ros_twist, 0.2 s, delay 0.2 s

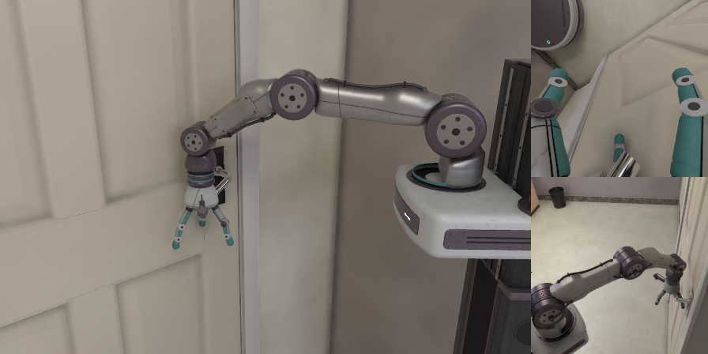R 551 -99 903, 1 0 -100, 94 -34 1, 119, tips 0 -67 124, 59 34 123, -60 34 123. Camera 376 886 1403, 3 -94 -34, -100 -3 0

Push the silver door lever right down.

twist: {linear: {x: -0.054, y: 0.092, z: 0.027}, angular: {x: 0.01, y: 0.01, z: -0.05}}
gripper: {position: 0.119}
thumb: {thumb_x: 0.000, thumb_y: 0.000, thumb_z: 0.000}
index: {index_x: 0.000, index_y: 0.000, index_z: 0.000}
middle: {middle_x: 0.000, middle_y: 0.000, middle_z: 0.000}
